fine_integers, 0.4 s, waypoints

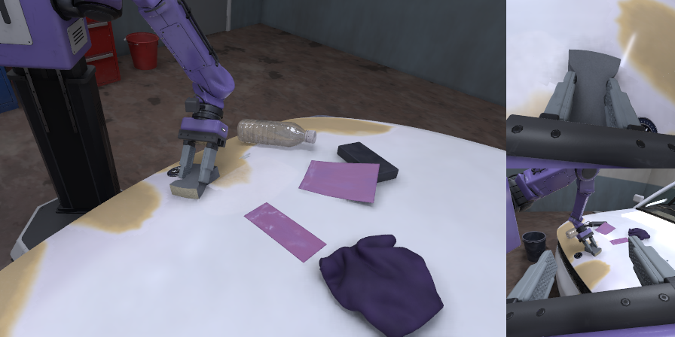R 452 -62 1145, -26 96 -7, 91 26 32, 94. L 367 475 827, 69 -17 -70, -44 -87 -22, 40. Camera 926 529 1304, -77 10 -63, 6 99 9
45151,-6241,114532,-8450,-15846,-12264,9400,36677,47481,82651,-27618,7887,-12000,4026

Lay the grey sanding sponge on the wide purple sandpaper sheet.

45190,-6171,114530,-8456,-15852,-12258,9400,34735,49190,82421,-27659,7894,-12018,3784
